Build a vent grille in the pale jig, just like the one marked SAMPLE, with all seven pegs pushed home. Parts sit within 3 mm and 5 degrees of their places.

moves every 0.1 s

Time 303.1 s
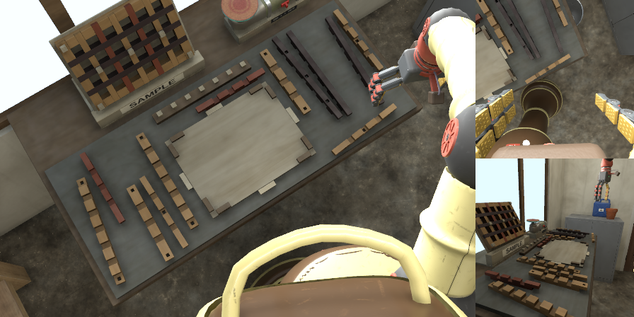C574 R593791369500600499599500514132e573652294

R500498499
R491502497500499500500
R478507493500498500460
R463514489500497500460
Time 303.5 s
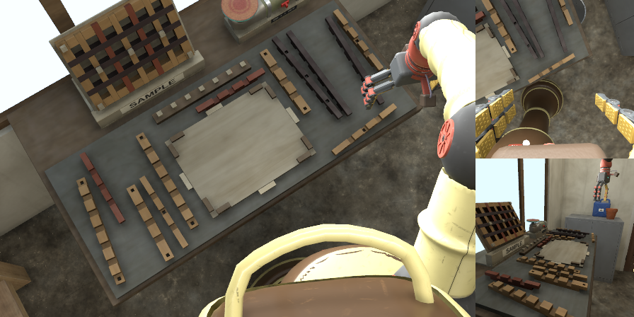C574 R587794368500600499599500515130e571652294

R451518486500496500460
R443522485501496500460
R441522484501495500460
R441523483500495501460
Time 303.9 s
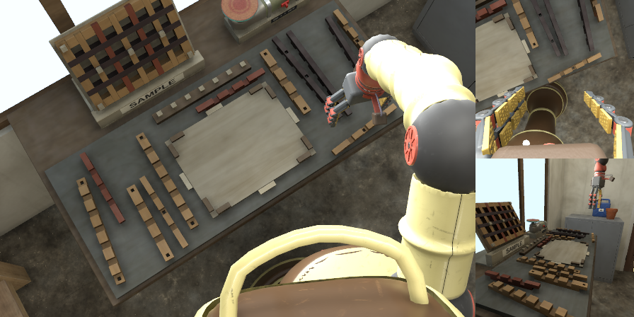C574 R564803362502600500598499522098e562653295

R442523484500495502460
R442523484500495502460
R442523483500495501460
R441523483500495501461
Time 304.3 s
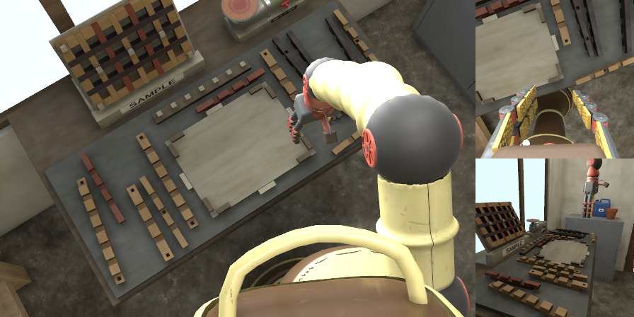C574 R539814356502600499596499528061e551657298

R441523484500495502500
R442523484500495502500
R443523484500495502500
R442523484500495502500
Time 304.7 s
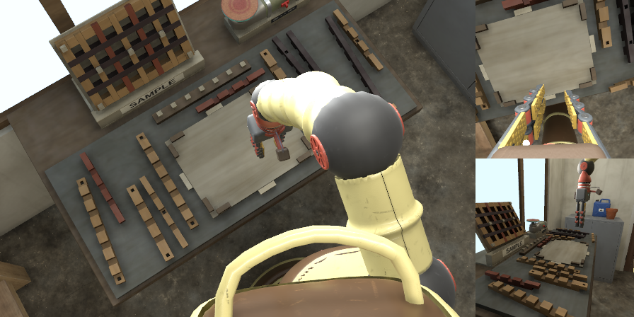C574 R514824350501600500594499535036e537663302

R442523483500495502500
R442523484500495502500
R442522484500495502500
R442522484500495501500
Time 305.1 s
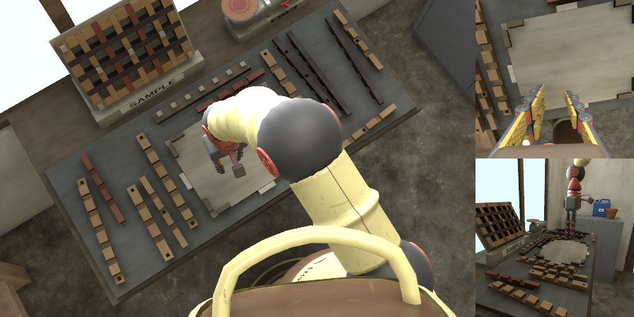C574 R490834344501600500591499542036e520671303

R442523484500495501500
R442523485500495502500
R443522485500495502500
R449519486500496502500
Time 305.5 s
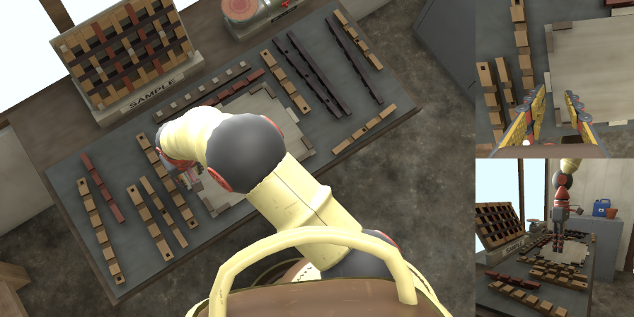C574 R465844338502600500588499548036e503682302

R456517487500496502500
R468513491
R480509495
R490504498500499501500
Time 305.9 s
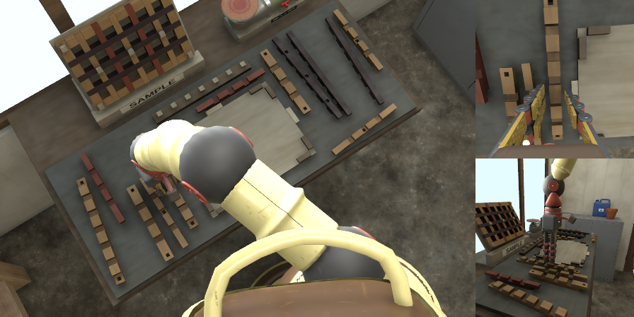C574 R453850335501600500586499551036e494689301

R497501498500499501500
hold
hold
hold
hold
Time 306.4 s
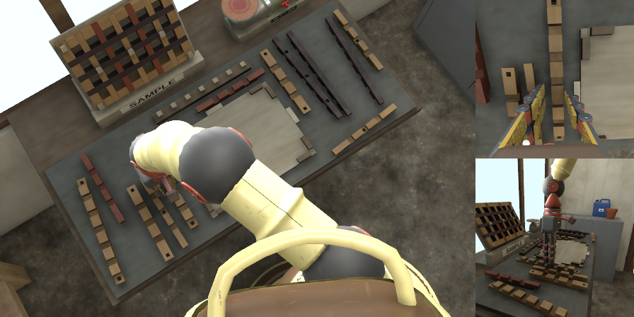C574 R453851334500600500586500551036e493690301

R501498500
R502497500
R502496499
hold
hold
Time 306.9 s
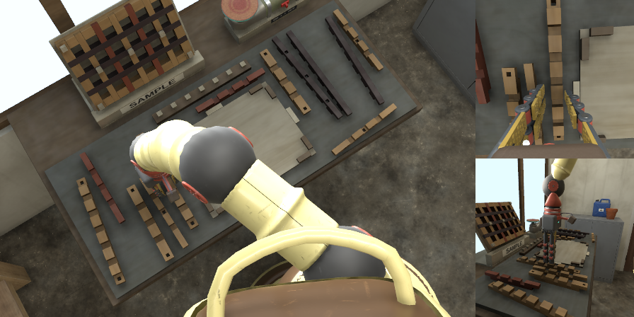C574 R453850334500600500586500551036e494690300

hold
R503502501
R504505502
R504510501
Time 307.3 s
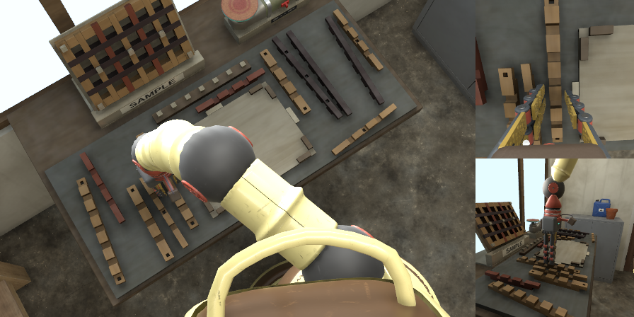C574 R454852335500600500586500551036e493691301

R502512500
R502512499
R501507499500500500464
R501503499
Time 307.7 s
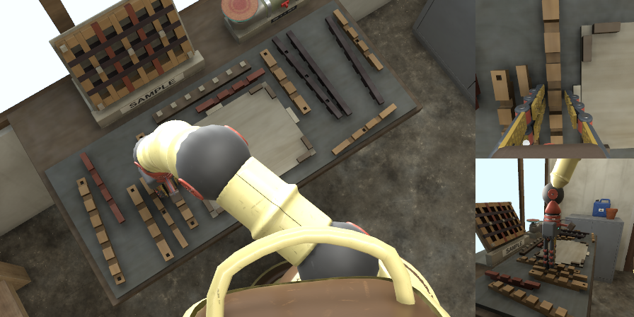C574 R454857335500600499586500551036e492695303

R501501499
R502500499
hold
hold
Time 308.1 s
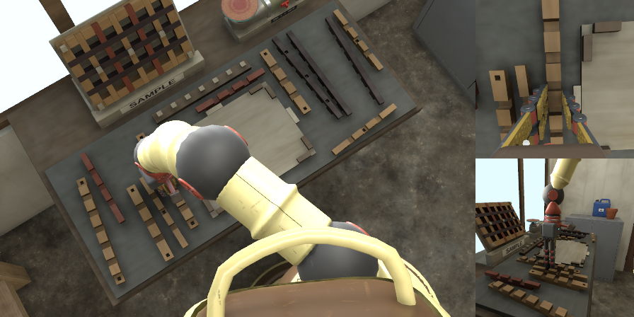C574 R454857335500600499586500551024e492695303

hold
hold
hold
R501483499
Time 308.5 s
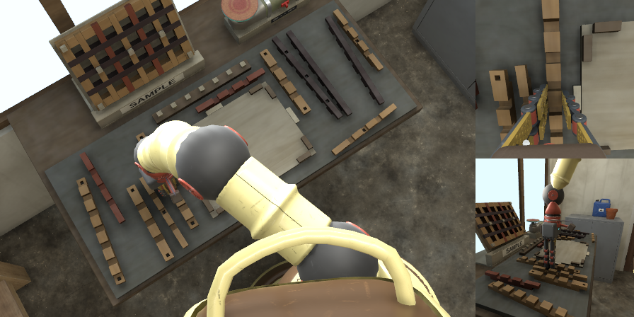C574 R454857335501600499586500551023e492695303

R502469501500502500500
R508462512501512500500
R517468523500524500500
R523479534499533500500
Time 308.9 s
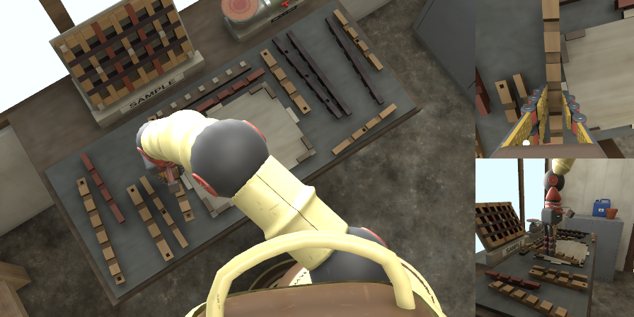C574 R458844341500600500595500530023e498686302

R525488539499538500500
R526495539500539500500
R525496538501539500500
R525497538501539499500
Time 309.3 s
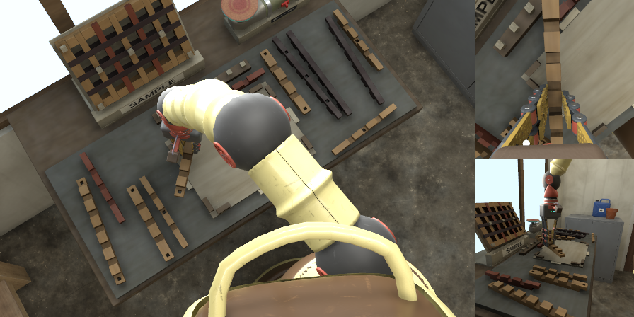C574 R468842358499600499596500474023e506686311

R526498538501539499500
R526502538501539499500
R525505537501538500500
R522509532501533500500
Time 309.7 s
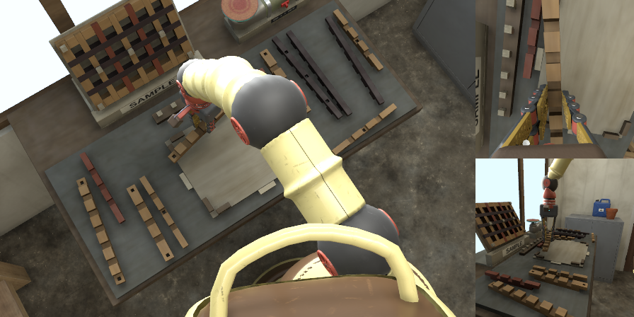C574 R479844374500600499567499426023e512690320

R518512525501526500500
R510514514501515500500
R504514504
R501508499
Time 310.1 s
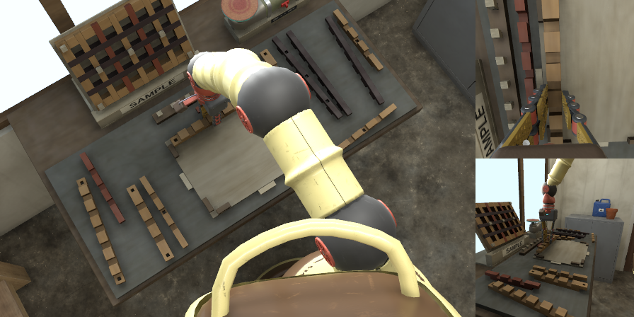C574 R482851380500600499553500415023e514696325

hold
hold
hold
hold
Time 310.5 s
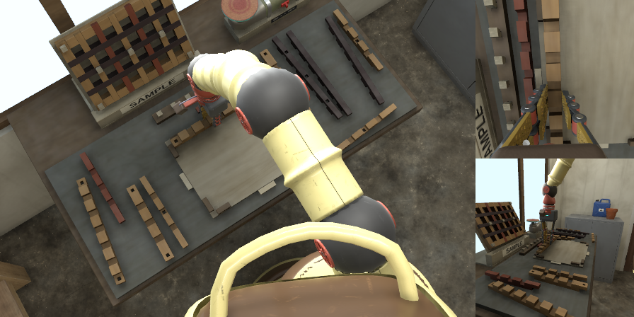C574 R482851380500600500553500415023e514696325

R501499499
hold
R501499498
hold
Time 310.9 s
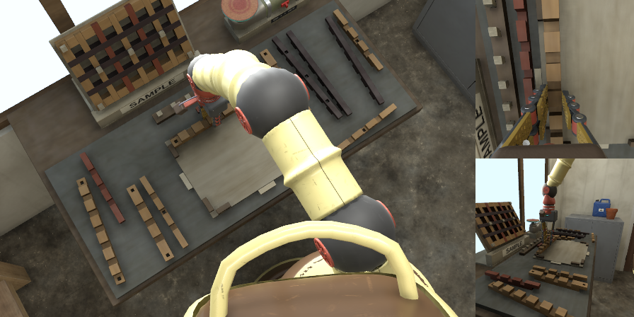C574 R482851379500600500553500415023e514697326

hold
hold
R502502499
R502506499
R502507498
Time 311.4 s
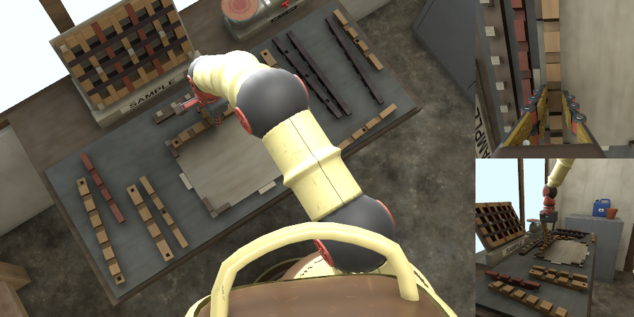C574 R483853379500600499553500415023e513698326

R501504499
R501502499
R501501499
hold
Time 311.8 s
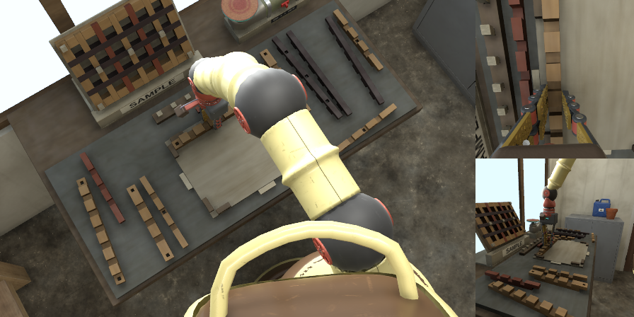C574 R483855379500600500553500415023e513699327

hold
R501499500500500500514
R501499500500500500510
hold
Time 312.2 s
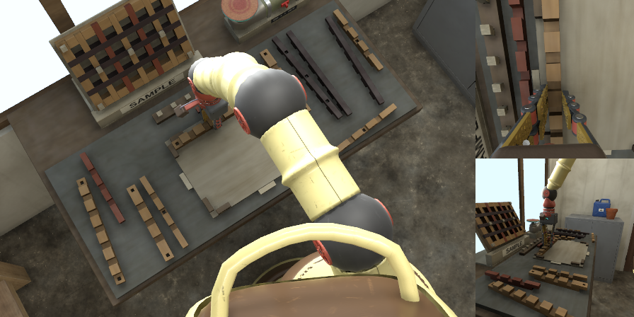C574 R483855379500600500553500415023e513700327

hold
hold
hold
hold
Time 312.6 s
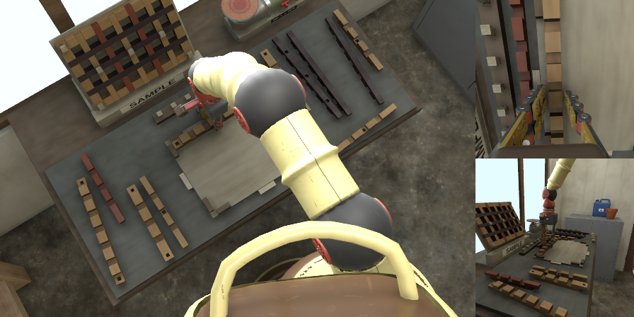C574 R482855380500600500553500415034e513700327

hold
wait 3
R501498499
hold
R502497499
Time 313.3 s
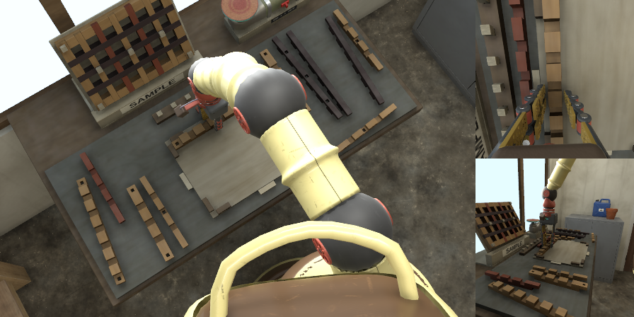C574 R482855379500600500553500415034e513700327

hold
R501497499
hold
hold
R500485497500499500500
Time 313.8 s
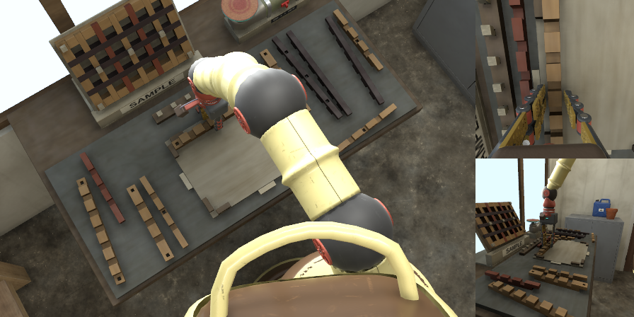C574 R483855379500600500553500415034e513699327

R496472493500497500503
R482471479501489501500
R468482462500481500500
R459491452500477499500
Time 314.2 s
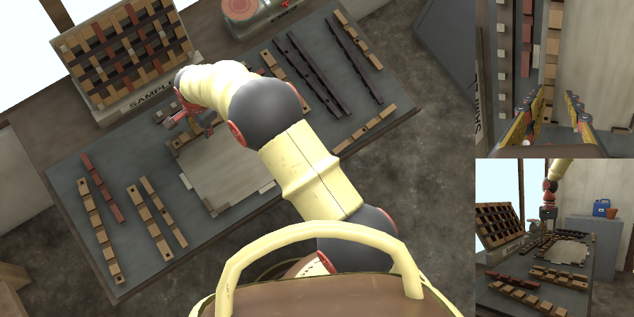C574 R473845369500600500568500427037e510691319

R456493452500475500500
R457495451499475500500
R458495453499475501500
R459497451499475501500
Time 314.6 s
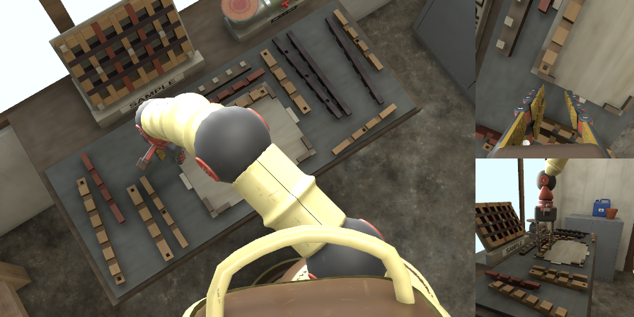C574 R454844349500600500590500456037e499689308

R458498451499475500500
R457499450500475500500
R457500451500475501500
R458501451499475501500
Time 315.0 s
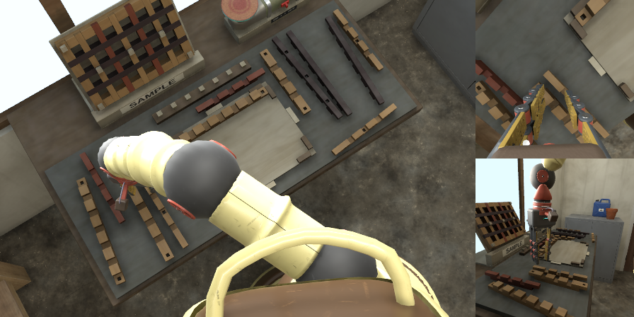C574 R436845329501600501600500491037e488689295

R458501452499475501500
R458502453499475501500
R459503454499476500500
R464504459499479500500
